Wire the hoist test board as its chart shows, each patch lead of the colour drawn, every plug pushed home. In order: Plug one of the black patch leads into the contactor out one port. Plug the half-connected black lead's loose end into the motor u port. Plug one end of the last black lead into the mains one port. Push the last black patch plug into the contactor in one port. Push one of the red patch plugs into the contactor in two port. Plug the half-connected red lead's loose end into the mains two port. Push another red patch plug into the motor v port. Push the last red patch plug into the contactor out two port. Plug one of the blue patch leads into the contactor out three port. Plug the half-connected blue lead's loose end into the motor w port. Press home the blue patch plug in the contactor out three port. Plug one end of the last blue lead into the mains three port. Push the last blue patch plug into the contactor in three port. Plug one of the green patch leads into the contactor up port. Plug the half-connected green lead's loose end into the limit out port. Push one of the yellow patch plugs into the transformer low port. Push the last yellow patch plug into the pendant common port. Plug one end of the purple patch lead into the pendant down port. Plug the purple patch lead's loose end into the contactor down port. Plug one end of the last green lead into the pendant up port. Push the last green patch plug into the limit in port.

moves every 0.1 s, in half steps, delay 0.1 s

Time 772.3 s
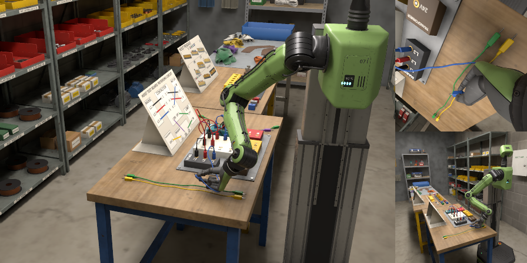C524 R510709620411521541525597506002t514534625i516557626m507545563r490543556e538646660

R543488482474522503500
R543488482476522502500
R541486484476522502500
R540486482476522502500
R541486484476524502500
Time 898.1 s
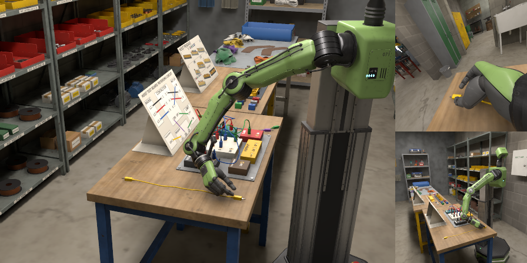C524 R536715607580556478474500404013t515527624i515567625m506544574r490540566e540634660

R510508498
R507506497500500500500
R505506498
R504508498501500502500
R503508497500500504500
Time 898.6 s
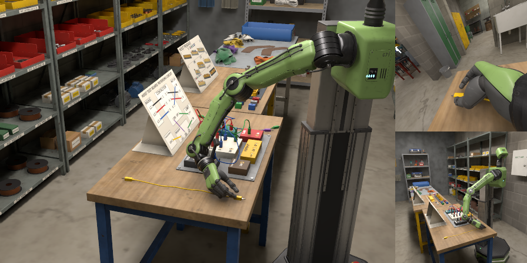C524 R537717607580556478473500404013t515527624i515567625m506544574r490540566e541635660

R504506498500500504500
R504506498502500504500
R503506501502502504500
R502506499
R502504499500500504500
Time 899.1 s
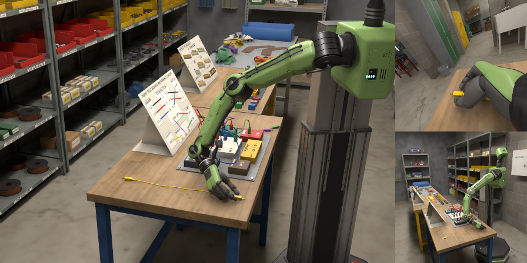C524 R538719606578558478472500404013t515527624i515567625m506544574r490540566e541635661

R502504499
R501504502502500504500
hold
R501502502501500502500
hold
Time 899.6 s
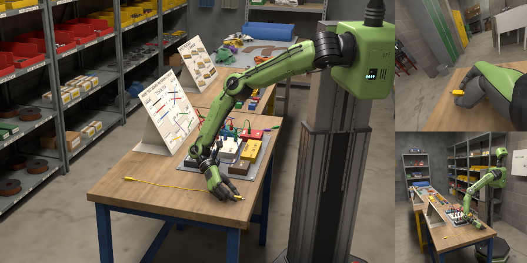C524 R538720607577560478473500404012t516528624i515567625m506544574r490540566e541635661

R500502500501500502500
Rt499502500i500497500
Rt499503500i500496500
hold
Rt499504500i500495500
Ri500495500
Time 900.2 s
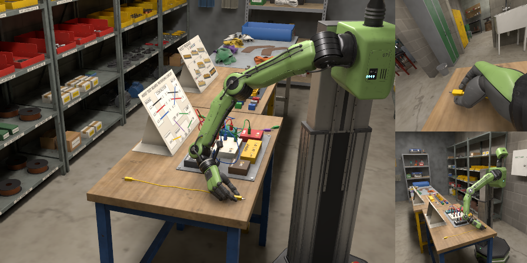C524 R538720607576561479473500404009t516530624i516564626m506544574r490540566e541634661

Rt499503500i500495500
Rt499504500i500494500
Ri500494500
Rt499504500i501493499
Rt499503499i501493498
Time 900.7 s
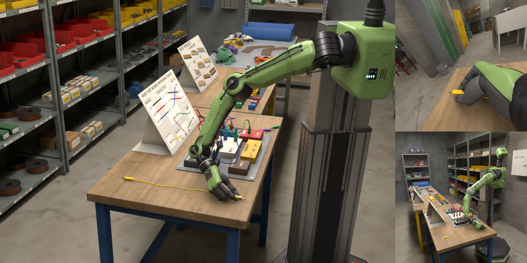C524 R538720606576561478473500404003t516533625i516559627m506544574r490540566e541634661

Rt500512496i502486494m500500498r500500498
Rt501520492i504479490m500500497r500500497
Rt501523491i504477490m500500497
Rm500500497r500500497
R500498500499502498500i504479491m500500497r500500497
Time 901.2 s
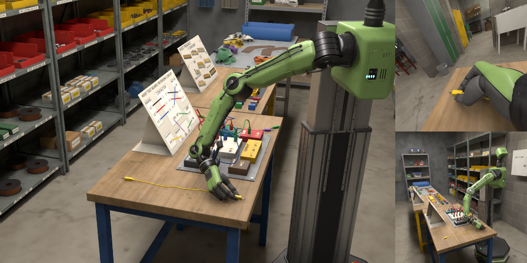C524 R538720607576561479473500404001t517534624i516556625m506544571r490540563e541634661

R498496501m500500497
R500494500498500496500t501519493i504481492m500500497r500500497
R500490500498500495500t500512496i502488495m500500497
R500490500499500494500t500509497i499490496m500500497r500501497
R498490501499498494500t502510497i495490496m500500497r500501497
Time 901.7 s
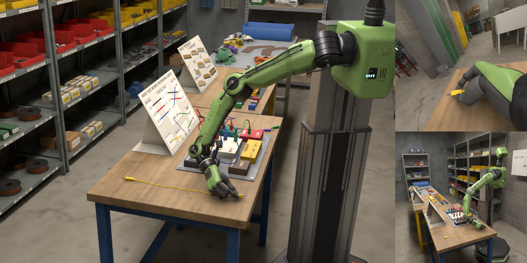C524 R538719607578558477472499404000t513535624i521556626m506544566r490541559e541635661

R500488500499498494500m500500497
R502488499499498492500i501488496m500501498r500501499
R504486500499498492500
R506486499499498492500
R508484499499498492500
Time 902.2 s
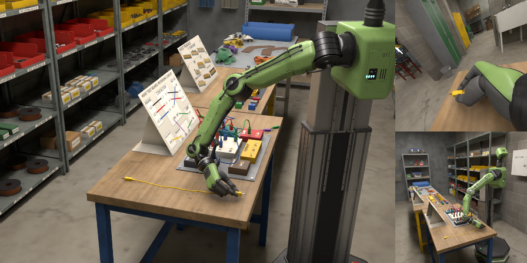C524 R538715607582553478474501403002t514534624i516557626m506545563r490542556e541635660

R508484499497498493500
R506484499497496493500
R506484499499496492500
R505484498499496492500
R505482496499496492500
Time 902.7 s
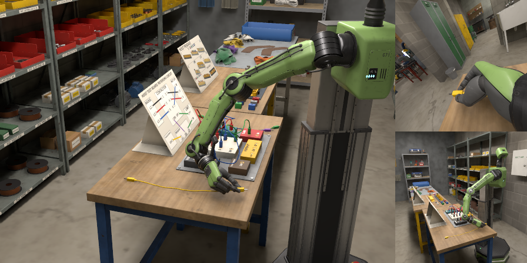C524 R540711606586546480477501403002t514534624i516557626m506545563r490542556e540634659

R505482498499496492500
R505482498499496492500
R504482498499496494500
R503484497499496494500
R504486498500496496500
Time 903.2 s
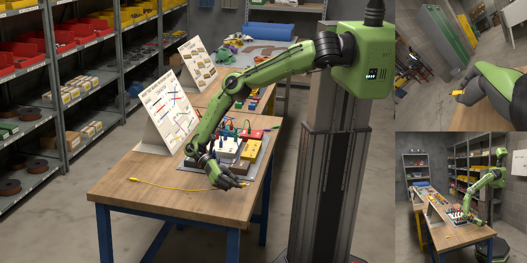C524 R541707606590540483481501402002t514534624i516557626m506545563r490542556e539633658

R502488499500498496500
R502492499501498497500
R502496499
hold
hold
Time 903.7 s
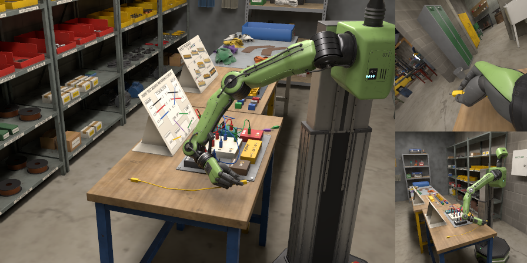C524 R541704606591538485483502401002t514534624i516557626m506545563r490542556e538632658

R517510499497500503500t501511497r500501499
R538524496495500509500
R558534493494500511500
R571536492494500516500
R585538490491498519500t502513496i503486495
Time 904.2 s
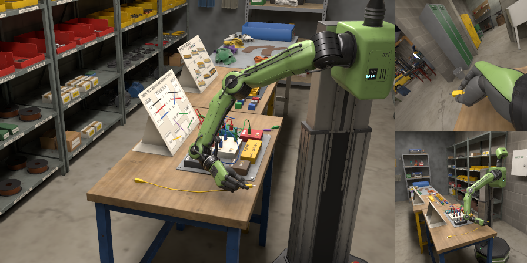C524 R550710604589542484483497401002t514534624i516557626m506545563r490543556e540633662

R595534488490498522500t502515495i503484494
R597528487491496524500t502518494i503482493
R595520488492496526500t503520493i503480492
R591510488494496525500t503522492i503478490
R585502488493494523500t503523491i504477489
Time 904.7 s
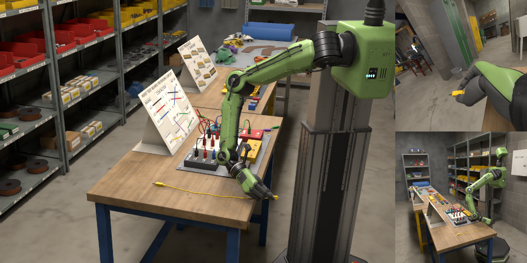C524 R574718601579559481487486402001t513534624i516556626m506545563r490543555e545633670

R576496488493494523500t504523491
R571490488494494525500i503478490
R565484488494494525500
R559480489494492525500
R552478488494492525500
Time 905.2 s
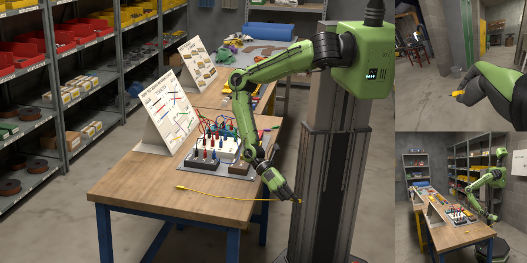C524 R593716598565573481496479402001t512535624i517556626m506545563r490543555e547633676

R547474488495492524500t505520493i503479491
R542474490495492524500t504514496i501486495m500500499
R535474491495492524500t504511497i502488496
R529474491495490524500t503510497i502489496
R525472491495490524500
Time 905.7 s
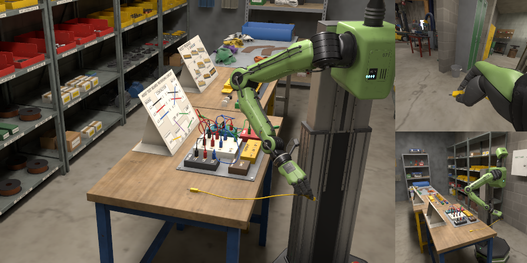C524 R604710595549586482509475404002t513534624i516556626m506545562r490543555e548633678

R520472491497490523500
R518474492496490521500
R514476492497488523500
R508478490497488523500
R504480489497488523500
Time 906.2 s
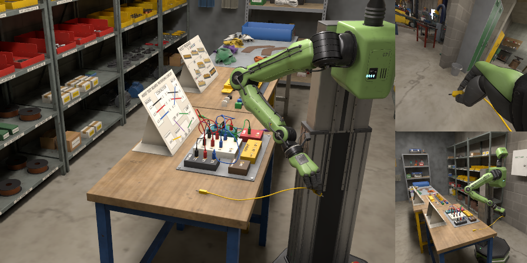C524 R607704593531594484524476406002t513533624i516556626m506545562r490543555e547632676

R500480489497488523500t501511497
R496482491497488523500
R493484490496490521500
R492488488497492519500
R492490488498492516500
